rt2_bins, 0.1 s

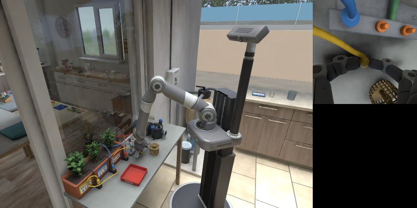R 493 -244 17, -5 -33 -94, -62 -73 29, 12, tips 0 -20 157, 30 113 166, 0 16 159, -30 113 167. Base. Camera 695 963 1018, -25 -88 -41, -96 28 -1

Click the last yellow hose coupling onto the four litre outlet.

0 128 128 128 128 128 128 255 128 131 127 128 127 129 128 124 125 128 127 128 128 128 128
